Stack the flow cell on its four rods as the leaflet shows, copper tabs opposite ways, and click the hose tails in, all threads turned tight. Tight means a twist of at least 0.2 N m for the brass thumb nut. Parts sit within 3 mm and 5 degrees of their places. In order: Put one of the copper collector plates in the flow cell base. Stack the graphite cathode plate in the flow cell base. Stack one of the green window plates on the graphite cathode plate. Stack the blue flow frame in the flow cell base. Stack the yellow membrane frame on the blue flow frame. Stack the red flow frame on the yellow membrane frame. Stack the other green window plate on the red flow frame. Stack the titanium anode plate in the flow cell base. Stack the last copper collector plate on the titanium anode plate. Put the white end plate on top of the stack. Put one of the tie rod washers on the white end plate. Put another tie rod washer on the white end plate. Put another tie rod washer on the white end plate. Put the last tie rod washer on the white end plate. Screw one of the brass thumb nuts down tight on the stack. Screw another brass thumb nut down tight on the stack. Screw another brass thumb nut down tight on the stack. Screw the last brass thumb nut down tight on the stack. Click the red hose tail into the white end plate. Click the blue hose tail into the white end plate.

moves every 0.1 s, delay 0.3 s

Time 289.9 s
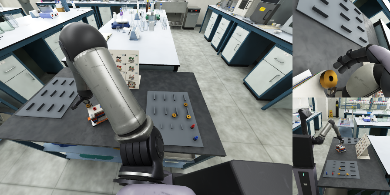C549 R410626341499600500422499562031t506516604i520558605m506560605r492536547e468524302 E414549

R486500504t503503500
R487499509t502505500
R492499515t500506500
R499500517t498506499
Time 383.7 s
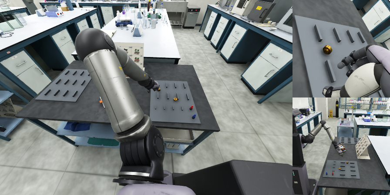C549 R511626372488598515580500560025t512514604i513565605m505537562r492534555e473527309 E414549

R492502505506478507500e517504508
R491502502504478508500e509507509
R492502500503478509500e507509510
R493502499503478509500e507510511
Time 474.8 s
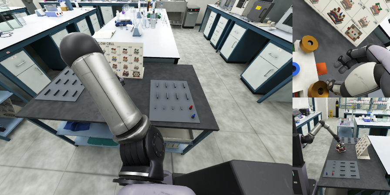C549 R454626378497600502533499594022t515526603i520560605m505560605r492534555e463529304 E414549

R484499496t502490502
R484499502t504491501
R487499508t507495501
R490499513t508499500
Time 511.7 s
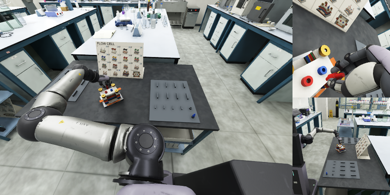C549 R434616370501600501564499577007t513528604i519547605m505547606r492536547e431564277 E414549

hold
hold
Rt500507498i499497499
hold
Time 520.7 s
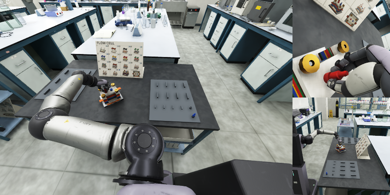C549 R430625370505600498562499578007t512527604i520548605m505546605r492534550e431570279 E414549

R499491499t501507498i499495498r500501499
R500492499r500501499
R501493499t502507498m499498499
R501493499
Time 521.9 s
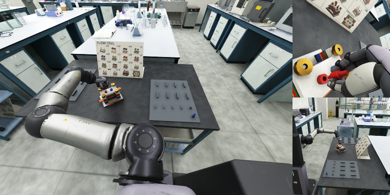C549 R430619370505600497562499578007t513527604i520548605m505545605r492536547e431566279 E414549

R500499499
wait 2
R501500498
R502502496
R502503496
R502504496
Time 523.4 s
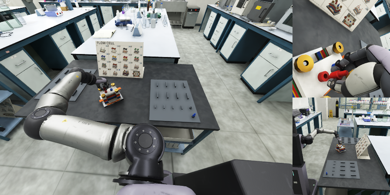C549 R430621369505600497562499578007t513527604i520548605m505545605r492536547e431567278 E414549

hold
hold
hold
hold
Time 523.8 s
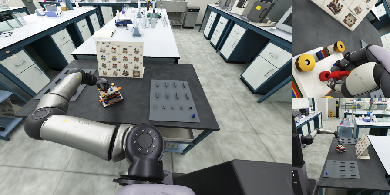C549 R430622369505600497562499578007t512527604i520548605m505546605r492536547e431567278 E414549

R501500499t501510497i498492497m500496498
R501502499t502513496i498491497m500495498
R501504499t502514496
R500505499i498490497
R500506499i497490496
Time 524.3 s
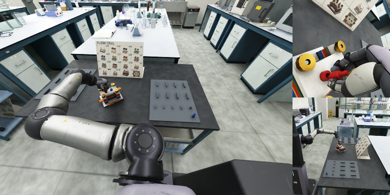C549 R430622369505600497562499578006t512527604i520547605m505545605r492536547e431567278 E414549

R500508499t503516494i497489495m499494497
R500510499t503518493i497488495
R500511499t504520492i498488495m499493497
Rm500494497
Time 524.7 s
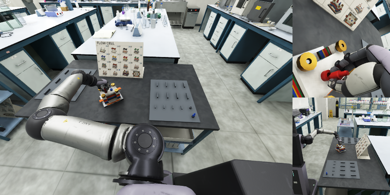C549 R430623370505600497562499578005t512528604i520547605m505544605r492536547e431568279 E414549

R500507500i497487494
R500504500i497488495
R499503499
R500503499
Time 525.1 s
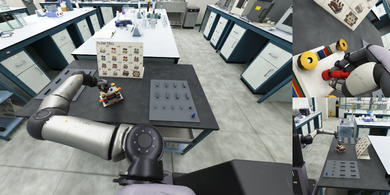C549 R430624370505600498562499578002t511530603i520546605m505542604r492536547e430569280 E414549

R500503499499500500500
hold
hold
hold
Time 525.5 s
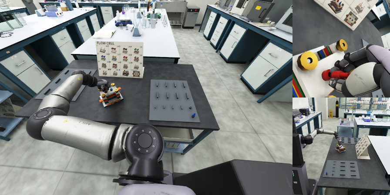C549 R430624370505600497563499578002t511530603i520546605m505542604r492536547e430568279 E414549

R500500500500500500500
Rt506518493i497488494m500496498
hold
hold
Ri496487494
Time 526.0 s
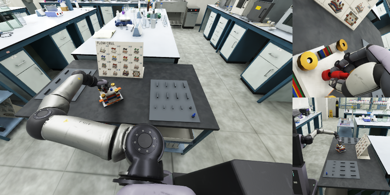C549 R430624370505600497563499578002t511530603i520546605m505542604r492536547e431568279 E414549

R500499499
hold
hold
Ri494486494
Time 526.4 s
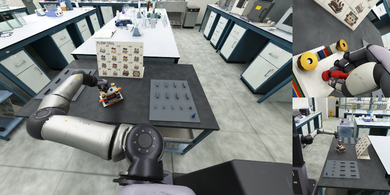C549 R430624370505600497563499578002t512530603i522545604m506542604r492536547e431568279 E414549

Rt505516494i494487494m499497499
R501499499t502507498i497495498m500499499
Rt500499500i500501500m500501500
Rt500498500i501501500m501502500
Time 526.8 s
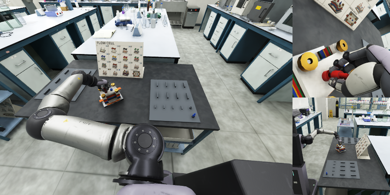C549 R430624370505600497563499578001t512530603i523545604m506542604r492536547e431568279 E414549

Rt500497500i502502500m500503500
Rt500496500i501503499m500504500
Rt501491500i501509499m500514500r500499503
Rt501493501i499509501m500512501r500499504
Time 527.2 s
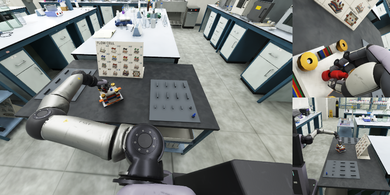C549 R430624370505600497563499578006t512528604i523548605m506544604r492536547e431568279 E414549

Rt501497501i498507501r500499504
Rr500499505
Ri498501500r500499504
Ri498501500r500499504
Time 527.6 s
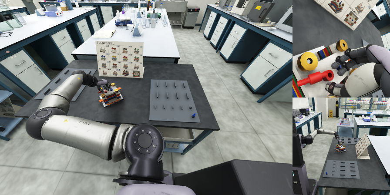C549 R430624370505600497563499578023t513520604i523556605m506556605r492535550e431568279 E414549

hold
hold
R500490499
R500483499
R500483499
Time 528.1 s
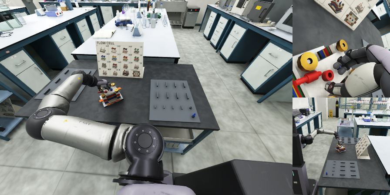C549 R430624370505600497563499578024t513521605i520558605m506557605r492534555e431568279 E414549

hold
hold
hold
hold
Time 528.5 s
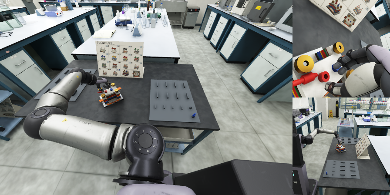C549 R430620370505600497563499578024t513521605i520558605m506557605r492533556e431566279 E414549

Rt500499500i500501501
Rt500492501i499509502m499493495
Rt500481501i497520501m498484481
Rt500473500i495527499m499482468
Rt500475498i496523497m501488466
Ri495513497
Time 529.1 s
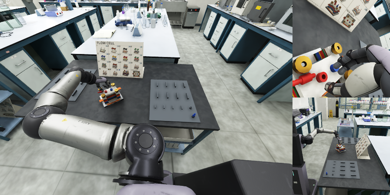C549 R430619370505600497563499578026t513520605i520560606m506556604r492533556e431566279 E414549

Rm500497491
Rm500499494
Rm500499496
R498499499499497497500t500512501i500492501
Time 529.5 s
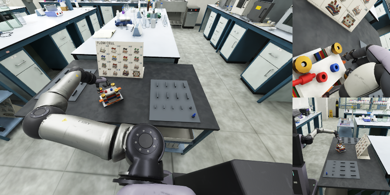C549 R430619370505600497563499578058t513492604i515588605m505538568r492533556e431566279 E414549

R493499497497493492500t500516501i500488501
R488499496496488487500i500489501
R484499496496486484500t500511500i500488500
R483499495496485483500t500513500i500487500
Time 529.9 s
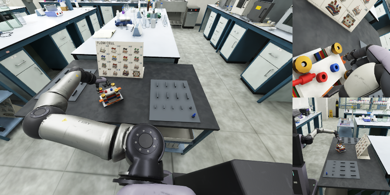C549 R430619370506600497562499578058t513492604i513587604m505537563r492533556e431566279 E414549

R484499495496485484500t500514500i500488500
R484499495495484484500t500512500i500488500
R484499495495484484500t500508500i500488500
R484499495495484483500t500508500i500489500
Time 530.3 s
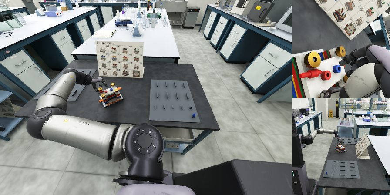C549 R426619368523597494549494587032t513509605i513571605m505537562r492533556e431569279 E414549

R484499495496485483500t500502499i500496499
R485500495496485483500t500510497i501490497m500500498r500501498
R485500495496485484500t500501500i500499500m500500501r500501500
R485500494496485484500t501506499i501493499m500500499r500500499
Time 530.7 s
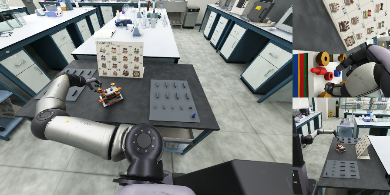C549 R421619367542591495531491595013t513521605i513557605m505537562r492533556e431571280 E414549

R485500494495485484500t501511497i502489497m500500498r500500498
R486501494495484484500t500499500i500501500m500500501r500500501
R488502496495484483500t500505499i500496499m500500499r500500499
R490504496496484483500t499493503i498508503m500500502r500500502
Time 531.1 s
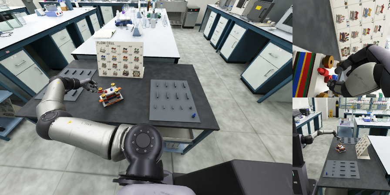C549 R416619366559581500512491599005t513526604i513552605m505536562r492534555e431575281 E414549

R491505497497485483500
R494508497499485484500
R496511498501484484500t500498500e499520488
R500514499503484484500
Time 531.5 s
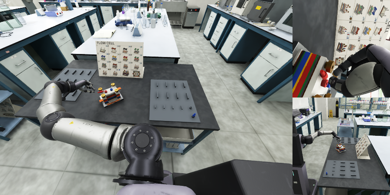C549 R412620365573568508493496600000t513531603i514547604m505537561r492534554e431578281 E414549

R504516501504484484500
R505515501503487487500
hold
hold
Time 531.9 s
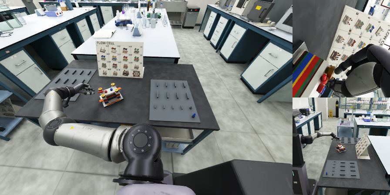C549 R411623365582553522474500597006t513526604i513552606m505537562r492534556e431583278 E414549

hold
hold
hold
R503499500
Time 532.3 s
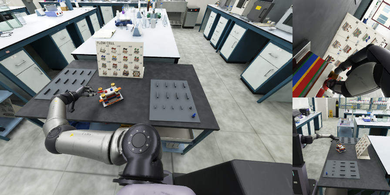C549 R412626366584542533464501593006t513526604i513552606m505537562r492534556e431588274 E414549

R505500501501500500500
R507500502
R508500502
R508499502
R507499500
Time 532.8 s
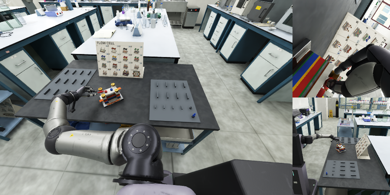C549 R413627366585542533464500593006t513526604i513552606m505537562r492534556e431588274 E414549

R506499499
R505499498
R505499497
R505499497
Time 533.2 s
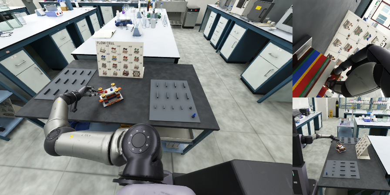C549 R415627367585542533464500593006t513526604i513552606m505537562r492534556e431588273 E414549

R504499497
R504498496
R504498496
R503499495
